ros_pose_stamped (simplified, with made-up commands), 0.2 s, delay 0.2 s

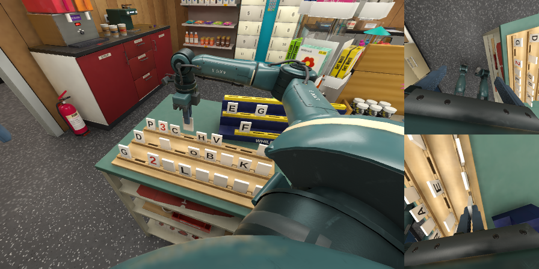R 482 -349 118, 0 0 -100, 46 -89 0, 6. L 448 106 307, 0 0 -100, 0 -100 0, 110. Base. Head -43 41. Camera 91 -57 472, 55 -51 -66, -68 -73 0
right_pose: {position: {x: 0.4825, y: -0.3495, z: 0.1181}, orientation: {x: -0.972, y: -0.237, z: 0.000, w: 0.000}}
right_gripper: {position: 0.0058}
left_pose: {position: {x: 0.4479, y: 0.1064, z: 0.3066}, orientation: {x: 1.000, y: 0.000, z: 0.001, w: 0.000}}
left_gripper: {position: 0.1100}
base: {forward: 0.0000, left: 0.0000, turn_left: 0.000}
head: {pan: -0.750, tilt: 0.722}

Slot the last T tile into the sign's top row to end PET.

right_pose: {position: {x: 0.4634, y: -0.3994, z: 0.2076}, orientation: {x: -1.000, y: -0.002, z: 0.001, w: 0.003}}
right_gripper: {position: 0.0000}
left_pose: {position: {x: 0.4478, y: 0.1064, z: 0.3066}, orientation: {x: 1.000, y: 0.000, z: 0.001, w: 0.000}}
base: {forward: -0.0001, left: 0.0001, turn_left: 0.000}
